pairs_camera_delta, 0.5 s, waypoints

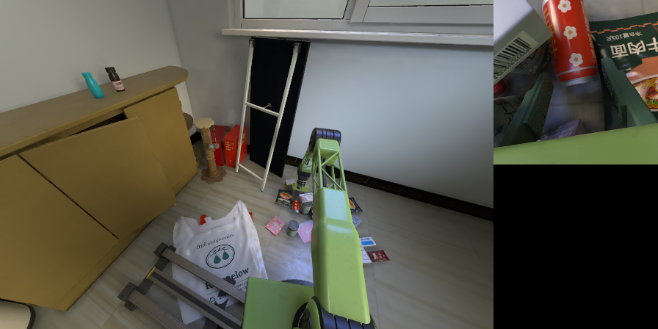R 385 282 1268, -19 97 13, -96 -22 19, 60. Base. Head 8 42. Camera 1096, 0 -74 -67

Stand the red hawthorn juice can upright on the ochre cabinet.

position x=-4 y=+21 z=+3 rotation rx=+0.1 ry=+0.0 rz=+0.0 | base forward=+0 left=+0 turn_left=+0.0
